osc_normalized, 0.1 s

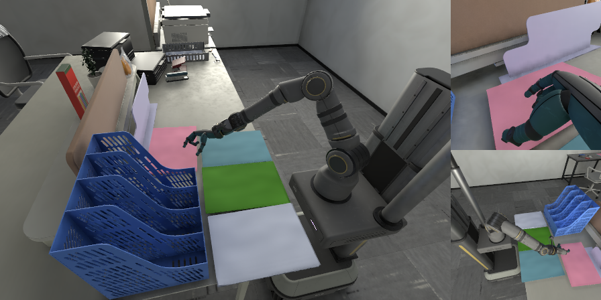R 565 -241 72, 63 53 -56, 64 -77 0, 40, tips 12 3 105, 13 75 106, 5 36 62. Camera 573 419 687, -16 -71 -69, -98 20 2

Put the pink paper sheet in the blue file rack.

[0.022, 0.015, -0.038, 0.000, 0.000, 0.000, 0.01, 0.000, 0.000, 0.000, 0.000, 0.000, 0.000, 0.000, 0.000, 0.000]
